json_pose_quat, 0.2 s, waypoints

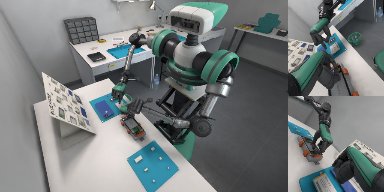R 445 -173 875, 44 37 -82, 63 52 57, 0, tips 21 44 80, 18 47 124, 6 44 74, -10 40 66, -22 39 60. L 435 -59 839, 0 -6 -100, -1 100 -6, 0, tips 18 -35 106, 19 -55 108, 7 -45 64, -10 -42 57, -22 -41 52. Base. Camera 719 471 1527, -45 -60 -66, -81 59 2
{"right": {"position": [0.445, -0.173, 0.875], "rotation": [0.126, 0.405, 0.864, 0.273], "gripper": 0.000, "thumb": [0.021, 0.044, 0.080], "index": [0.018, 0.047, 0.124], "middle": [0.006, 0.044, 0.074], "ring": [-0.010, 0.040, 0.066], "little": [-0.022, 0.039, 0.060]}, "left": {"position": [0.435, -0.059, 0.839], "rotation": [0.001, -0.003, 1.000, -0.028], "gripper": 0.000, "thumb": [0.018, -0.035, 0.106], "index": [0.019, -0.055, 0.108], "middle": [0.007, -0.045, 0.064], "ring": [-0.010, -0.042, 0.057], "little": [-0.022, -0.041, 0.052]}, "base": [0.000, 0.000, 0.000]}

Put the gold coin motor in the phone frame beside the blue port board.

{"right": {"thumb": [0.021, 0.045, 0.080], "index": [0.018, 0.048, 0.125], "little": [-0.022, 0.039, 0.059]}, "left": {"rotation": [0.002, -0.003, 1.000, -0.028], "thumb": [0.018, -0.039, 0.104], "index": [0.019, -0.052, 0.106], "middle": [0.007, -0.045, 0.065], "ring": [-0.011, -0.043, 0.057], "little": [-0.021, -0.041, 0.052]}}
